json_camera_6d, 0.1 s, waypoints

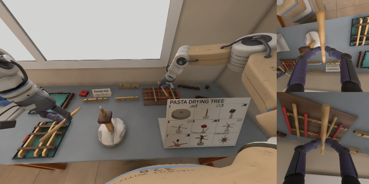R 183 -30 696, -7 42 90, -97 20 -16, 6, tips 0 -11 145, 0 12 145. L -283 107 351, 12 69 71, -99 3 14, 6, tips 0 12 145, 0 -11 146. Base. Camera 614, 0 -70 -72
{"right": {"position": [0.183, -0.030, 0.696], "rotation": [0.247, 0.884, -0.397, -0.967, 0.197, -0.163], "gripper": 0.006, "thumb": [0.000, -0.011, 0.145], "index": [0.000, 0.012, 0.145]}, "left": {"position": [-0.283, 0.107, 0.351], "rotation": [-0.074, 0.720, -0.691, -0.990, 0.030, 0.137], "gripper": 0.006, "thumb": [0.000, 0.012, 0.145], "index": [0.000, -0.011, 0.146]}, "base": [0.000, 0.000, 0.000]}

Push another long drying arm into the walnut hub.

{"right": {"position": [0.142, -0.035, 0.618], "rotation": [0.469, 0.799, -0.377, -0.874, 0.359, -0.327], "gripper": 0.000, "thumb": [0.000, 0.005, 0.136], "index": [0.000, -0.014, 0.131]}, "left": {"position": [-0.289, 0.115, 0.388], "rotation": [-0.536, 0.678, -0.503, -0.820, -0.277, 0.500], "gripper": 0.000, "thumb": [0.000, -0.005, 0.136], "index": [0.000, 0.015, 0.132]}, "base": [0.000, 0.000, 0.001]}
